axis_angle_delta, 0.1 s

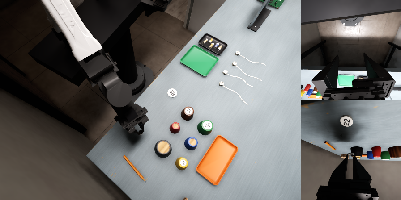R 492 -469 56, 70 -27 -66, 37 93 2, 15. L 265 -10 107, 3 -2 -100, 2 100 -2, 75. Camera 605 -557 611, -23 33 -92, 86 52 -3

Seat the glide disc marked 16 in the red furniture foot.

right position: 2.1 2.1 1.2; rotation: -0.17 -0.59 0.79 3.7; gripper: 1.2
left position: 0.0 0.0 0.0
